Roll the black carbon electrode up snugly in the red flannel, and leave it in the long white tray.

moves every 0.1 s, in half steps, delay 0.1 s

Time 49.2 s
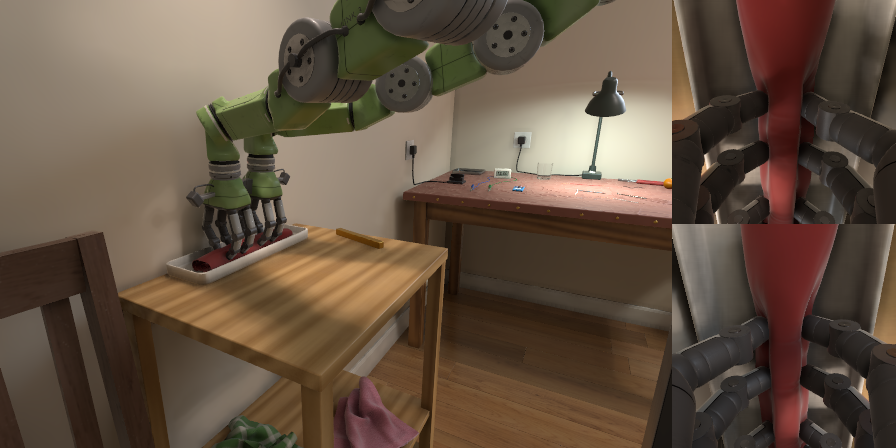C516 R455568464491600501585508448015t518486647i518517647m482516648r482485647e533489438 L443568444495600507415492552015t519515647i518484648m482483648r482515647e498485384

R498502501
hold
hold
hold
hold
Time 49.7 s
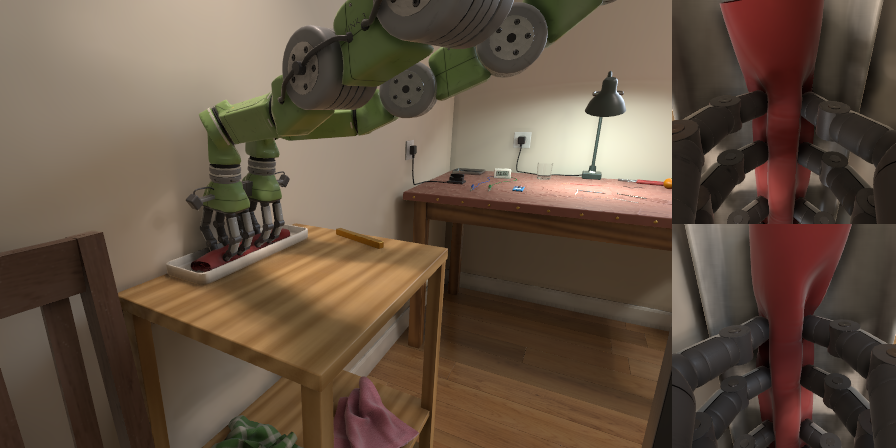C516 R454568464488599503585512448015t518486647i518517647m482517648r482485647e533491437 L442568444491599509415488552015t519515647i518484648m482483648r482515647e499487384

L504498499
L503498497
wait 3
Rr500525488 Lt500482492
Rt500515493i500478490m500478490r500520491 Lt500486494i500522490m500523490r500479491
Rt500504497i500491496m500491495r500507496 Lt500496497i500509495m500509495r500493496
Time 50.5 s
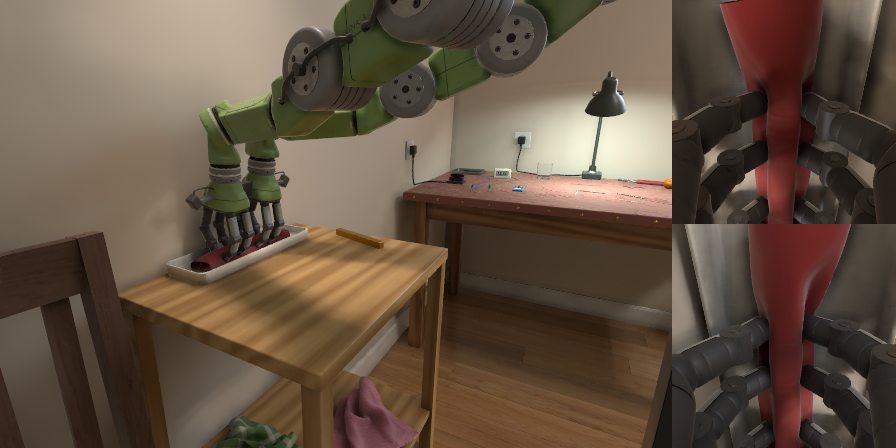C516 R454568464488599503585512448015t518486647i518517647m482516648r482485647e533491437 L441568444491599509415488552015t519515647i518484648m482483648r482515647e499487383

Rt500494499i500503499m500503498r500495499 Lt500505499i500497498m500497498r500504499
Rt500493500i500506500m500506500r500493500 Lt500507500i500494499m500494499r500507500
Rt500492500i500507500m500507500r500493500 Lt500508501i500493500m500493500r500508500
Rt500493500i500504500m500505500 Lt500508500i500496500m500496500r500505500
Rt500494500m500501500r500498500 Lt500507500m500499500r500501500
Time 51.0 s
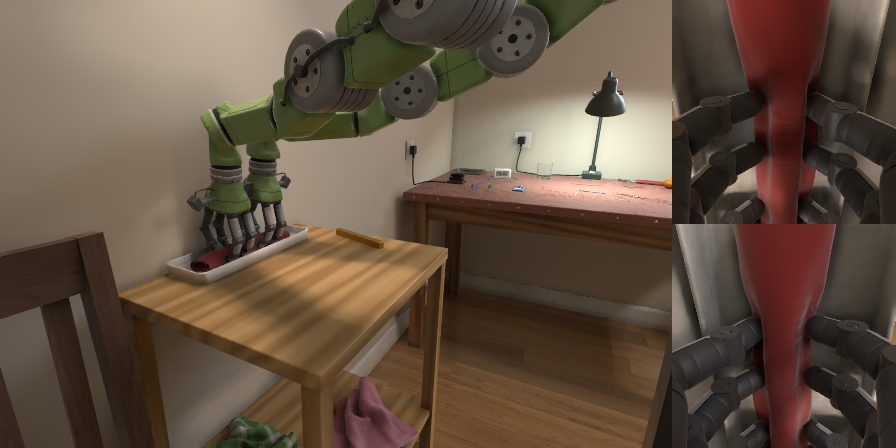C516 R454569464488599503585512448026t518480646i518522646m482522646r482478646e534492437 L442569444491599509415488551026t519520646i518478647m482478646r482522646e499488383

Rt500494500 L498492501t500506500
R497482503t500494501 L498480501t500506501
R497466503503498501500r500501500 L498464501501502502500t500506501
R503448501503498503500 L501448497503502503500
R511436500504500505500t500493500i500502500m500502500r500498500 L508438493503500503500t500507500i500498500m500498500r500502500
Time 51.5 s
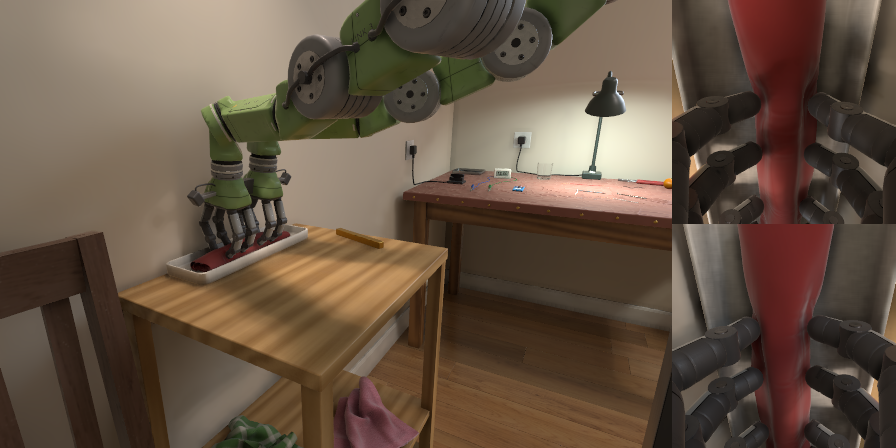C516 R454564464486599504584514448029t518477647i518522646m482522647r482478646e536494436 L442564444489599510415486551030t519523647i518478646m482478646r482522647e501491381

R532428494505500507500t500488500i500507500m500508500r500492500 L521430475502500506500t500512500i500493500m500493500r500508500
R557426487507500508500t500489500i500510500m500511500r500489500 L539426456503500509500t500511499i500490500m500489500r500511500
R574432481507500508500t500495500 L551432443505502509500t500505500i500491500
R578442480505500507500t500501500i500505500 L554442439505502507500t500499500
R581456483504500505500t500502500 L554456437502500506500
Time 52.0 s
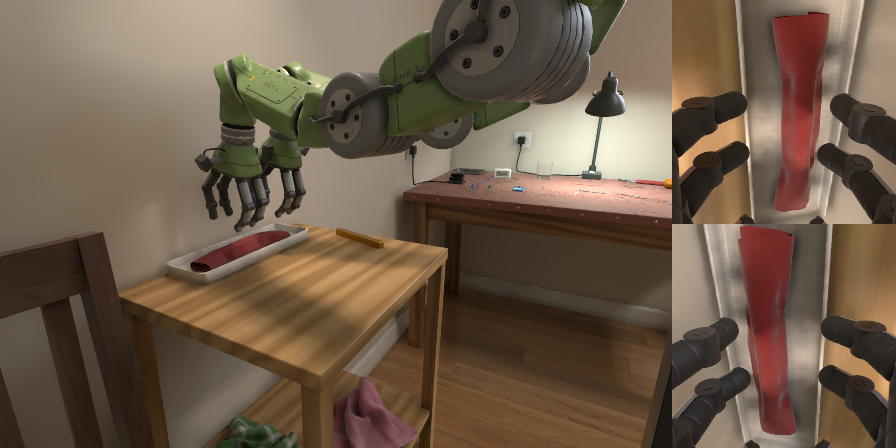C516 R468546461478597509583524449050t518466647i518532646m482532647r482468646e552506430 L451546433482597515417477551051t519535647i518468646m482468646r482532647e514503368

R584466484503500503500 L555466435502500506500
R589474482503500503500 L559474429501500504500
R595480480501500504500 L561482424501500504500
R569488485 L544490445
L521496475
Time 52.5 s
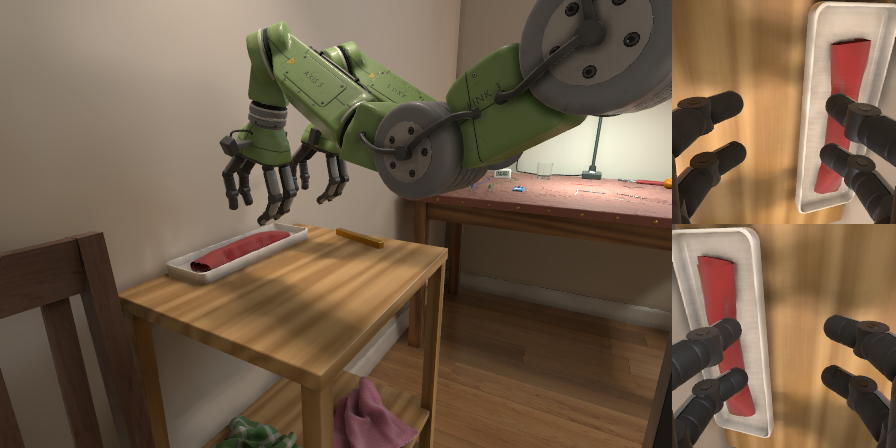C516 R490540456473596511582529450050t518467647i518533646m482533647r482467646e571513425 L466540416477596518418471550050t519533647i518467646m482467646r482533647e528510353

R504500500
L496502501
hold
hold
hold
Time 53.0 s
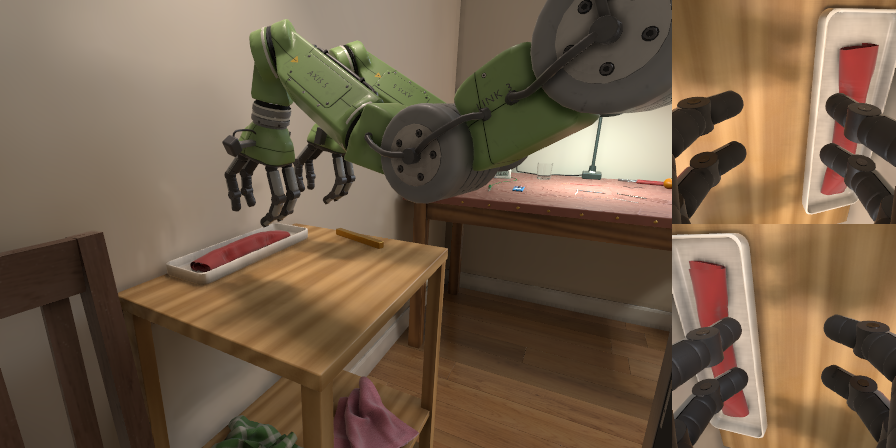C516 R490540456474596511582527450050t518467647i518533646m482533647r482467646e571513425 L465540416478596517418472550050t519533647i518467646m482467646r482533647e527510353

R507494497 L507494497
L506494498
R502498499
hold
hold
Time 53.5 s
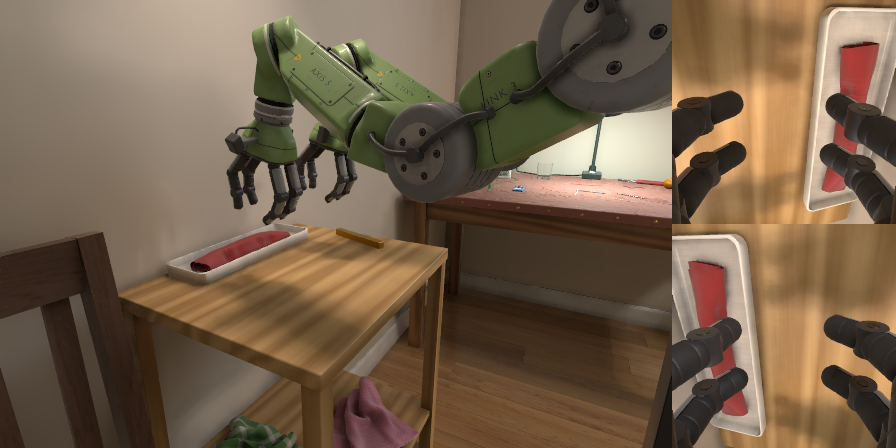C516 R491539456474596511582527450050t518467647i518533646m482533647r482467646e572513425 L466539416478596517418472550050t519533647i518467646m482467646r482533647e528510353

hold
hold
hold
hold
hold
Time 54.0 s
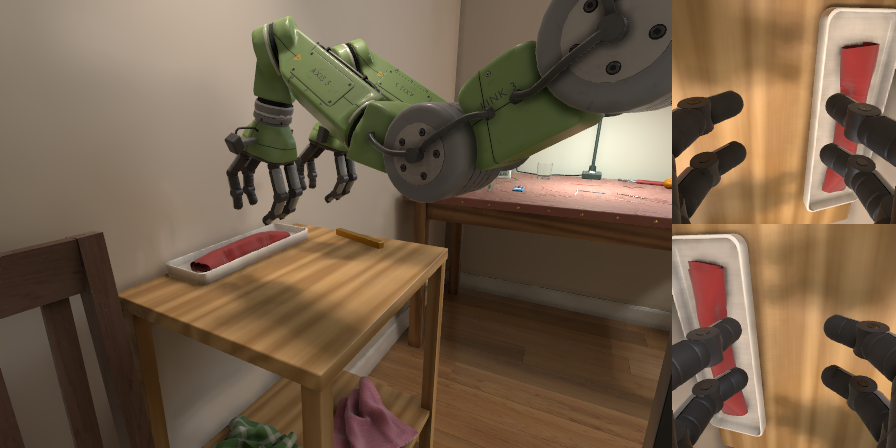C516 R491539456474596511582528450050t518467647i518533646m482533647r482467646e572513425 L466539416478596517418472550050t519533647i518467646m482467646r482533647e528510353

hold
hold
hold
hold
hold
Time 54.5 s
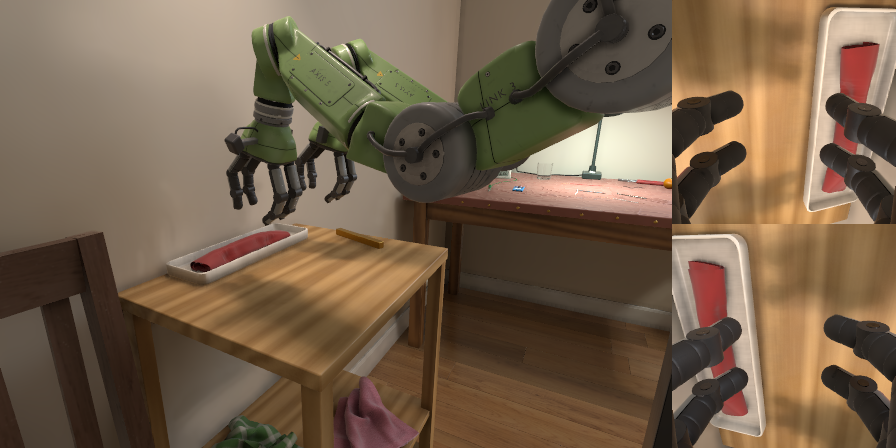C516 R491539456474596511582527450050t518467647i518533646m482533647r482467646e572513425 L466539416478596517418472550050t519533647i518467646m482467646r482533647e528510353

done
